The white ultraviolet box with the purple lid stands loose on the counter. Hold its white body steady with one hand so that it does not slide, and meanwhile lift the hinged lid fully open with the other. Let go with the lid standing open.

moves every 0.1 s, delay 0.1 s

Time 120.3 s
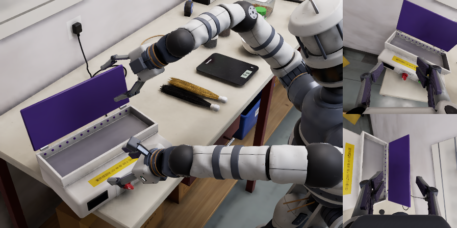C538 R462660486424562519453427550080e550631526 L471691436434557549543475587080e572643390

hold
hold
hold
hold
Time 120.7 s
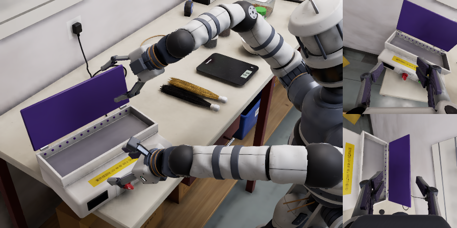C538 R462661486424562519453427550080e550631526 L470691436434557549543474587080e572643390

hold
hold
hold
hold
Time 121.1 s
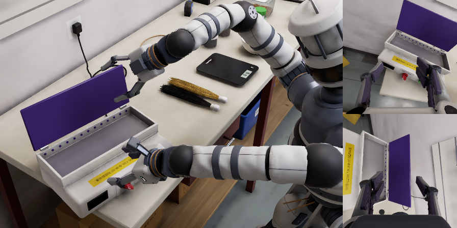C538 R462661486424562519453427550080e550631526 L470691436434557549543474587080e572643390

hold
hold
hold
hold
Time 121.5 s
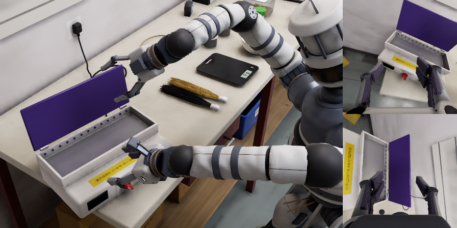C538 R462661486424562519453427550080e550631526 L470691436434557549543474587080e572643390

done
